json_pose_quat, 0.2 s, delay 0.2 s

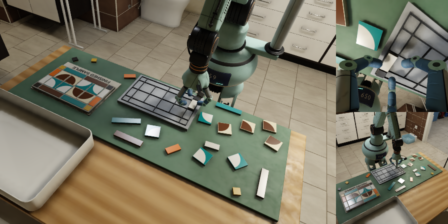R 376 -16 893, 0 1 -100, -1 -100 -1, 46, tips 0 -31 132, 26 15 133, -27 16 132. Base. Camera 1032 128 1516, -65 -23 -72, -42 90 9
{"arm": {"position": [0.376, -0.016, 0.893], "rotation": [0.003, -1.000, 0.006, 0.002], "gripper": 0.046, "thumb": [0.000, -0.031, 0.132], "index": [0.026, 0.015, 0.133], "middle": [-0.027, 0.016, 0.132]}, "base": [0.000, 0.000, 0.000]}

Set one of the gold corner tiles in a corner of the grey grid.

{"arm": {"position": [0.372, -0.060, 0.897], "rotation": [0.003, -1.000, -0.027, 0.002], "gripper": 0.037, "thumb": [0.000, -0.028, 0.132], "index": [0.022, 0.013, 0.131], "middle": [-0.023, 0.013, 0.131]}}
